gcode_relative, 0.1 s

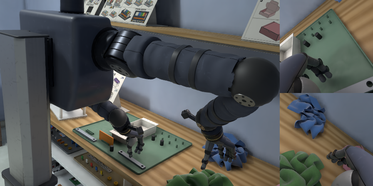R 360 -403 152, 0 0 -100, 98 -19 0, 96, tips 15 -12 123, 21 106 124, 4 106 125, -13 107 122, -28 104 102. L 339 -52 38, 0 0 -100, -100 -3 0, 31, tips 15 -24 124, 24 -70 125, 6 -70 125, -10 -40 66, -21 -40 59. Base. Camera -450 -694 653, 74 60 -31, 65 -76 8

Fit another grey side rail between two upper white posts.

T2 G91 G1 X-6.0 Y-0.2 Z2.9 A0.0 B0.0 C0.0 S31.4
